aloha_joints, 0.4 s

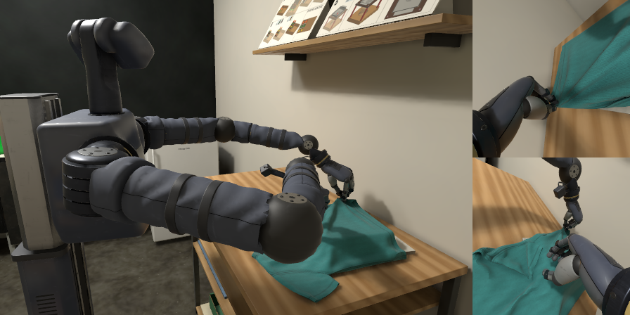R joints 84 35 -91 102 66 -42 30, 564 -3 909, 8 18 -98, 68 71 19, 26, tips 14 26 125, 21 67 125, 4 67 125, -13 69 122, -28 71 110. L joints 87 23 -99 49 107 -36 -39, 774 148 885, 29 8 -95, -60 79 -12, 0, tips 14 -44 124, 22 -53 127, 3 -44 123, -13 -47 122, -28 -49 109. Torso joints 627. Base. Camera 204 -758 1300, 19 95 -26, 98 -20 -1
[1.527, 0.407, -1.730, 0.853, 1.868, -0.620, -0.686, 0.00, 0.014, -0.044, 0.124, 0.022, -0.053, 0.127, 0.003, -0.044, 0.123, -0.013, -0.047, 0.122, -0.028, -0.049, 0.109, 1.466, 0.617, -1.580, 1.782, 1.153, -0.732, 0.520, 0.27, 0.014, 0.026, 0.125, 0.021, 0.067, 0.125, 0.004, 0.067, 0.125, -0.013, 0.069, 0.122, -0.028, 0.071, 0.110, 0.627, 0.000, 0.000, 0.000]

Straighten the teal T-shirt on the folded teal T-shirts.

[1.526, 0.407, -1.729, 0.853, 1.869, -0.620, -0.688, 0.00, 0.021, -0.083, 0.101, 0.018, -0.026, 0.113, 0.005, -0.038, 0.120, -0.013, -0.047, 0.122, -0.027, -0.049, 0.109, 1.477, 0.487, -1.572, 1.717, 1.002, -0.901, 0.782, 0.27, 0.015, 0.026, 0.125, 0.021, 0.068, 0.125, 0.004, 0.068, 0.126, -0.013, 0.069, 0.122, -0.028, 0.071, 0.110, 0.627, 0.000, 0.000, 0.000]
